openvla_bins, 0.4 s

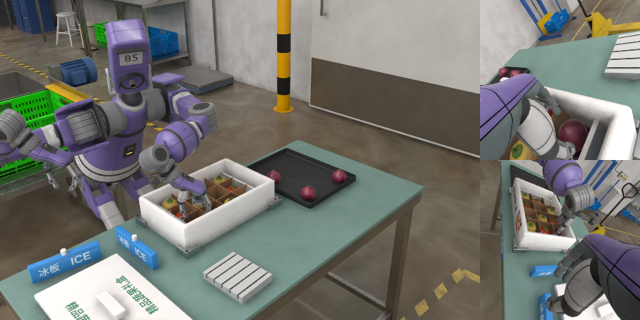R -501 68 1377, 4 89 46, 100 -8 6, 32, tips 15 23 124, 21 70 126, 4 70 126, -13 70 122. L -134 166 1484, 6 90 42, -99 10 -6, 31, tips 14 -15 124, 14 -78 125, 6 -45 63, -10 -44 55. Base. Camera 905, -4 -89 -46

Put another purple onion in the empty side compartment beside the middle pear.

128 128 128 128 128 128 86 128 128 128 128 128 128 128 128 128 128 128 128 128 119 123 128 128 128 82 128 128 128 128 128 128 128 129 136 128 130 134 128 128 128
